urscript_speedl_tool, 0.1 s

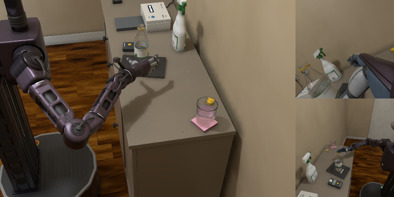R -23 895 1242, 1 16 99, 99 -10 0, 81, tips 13 -21 97, 18 100 98, 3 100 99, -11 101 96, -24 97 78. Camera 1033, 0 67 74, 100 0 0

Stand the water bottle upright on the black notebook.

halt
